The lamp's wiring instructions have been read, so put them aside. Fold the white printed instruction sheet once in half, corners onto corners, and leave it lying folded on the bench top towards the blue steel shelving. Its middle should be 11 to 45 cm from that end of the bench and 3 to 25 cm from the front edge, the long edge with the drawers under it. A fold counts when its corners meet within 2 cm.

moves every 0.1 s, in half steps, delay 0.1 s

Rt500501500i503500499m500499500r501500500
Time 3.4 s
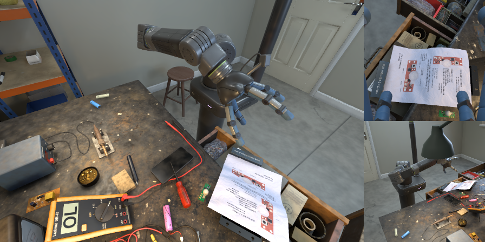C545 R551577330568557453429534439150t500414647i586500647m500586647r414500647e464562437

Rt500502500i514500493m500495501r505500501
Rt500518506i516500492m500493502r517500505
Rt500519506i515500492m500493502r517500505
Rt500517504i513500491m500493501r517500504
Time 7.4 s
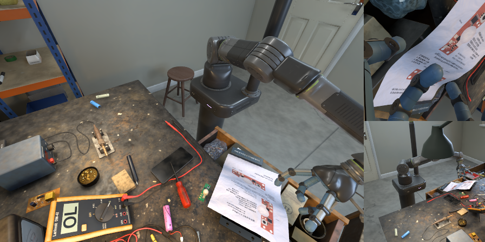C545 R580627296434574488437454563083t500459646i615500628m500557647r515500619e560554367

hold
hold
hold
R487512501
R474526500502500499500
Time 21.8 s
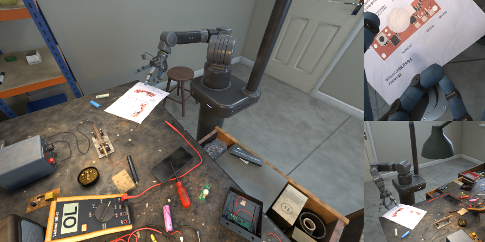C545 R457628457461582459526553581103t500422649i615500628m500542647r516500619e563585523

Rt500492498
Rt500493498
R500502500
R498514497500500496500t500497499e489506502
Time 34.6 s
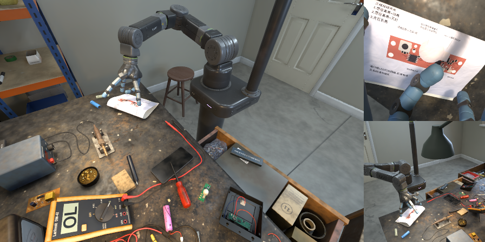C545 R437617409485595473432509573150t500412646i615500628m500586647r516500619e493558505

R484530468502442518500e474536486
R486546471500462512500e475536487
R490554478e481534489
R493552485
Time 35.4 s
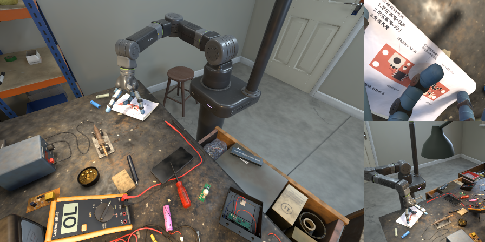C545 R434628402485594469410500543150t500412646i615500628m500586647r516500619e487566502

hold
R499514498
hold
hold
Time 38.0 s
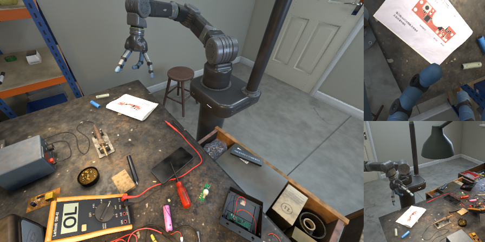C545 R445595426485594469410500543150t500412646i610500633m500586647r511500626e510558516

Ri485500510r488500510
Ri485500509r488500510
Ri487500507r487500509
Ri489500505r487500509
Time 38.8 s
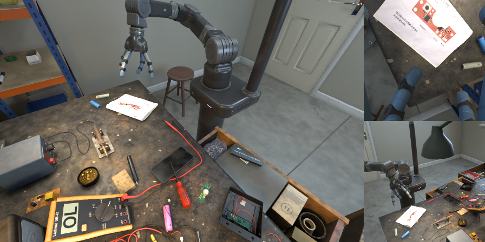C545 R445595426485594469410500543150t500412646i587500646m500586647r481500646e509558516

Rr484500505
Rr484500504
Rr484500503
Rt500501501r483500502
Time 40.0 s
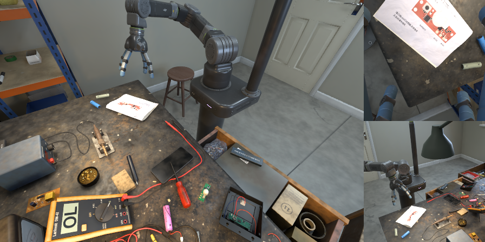C545 R445595426485594469410500543150t500414647i587500646m500586647r426500650e509558516

Rr491500497
hold
hold
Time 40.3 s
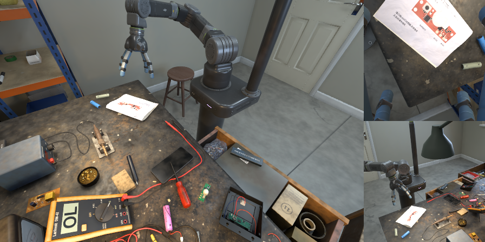C545 R445595426485594469410500543150t500414647i587500646m500586647r416500647e509558516

hold
Rr499500500
done
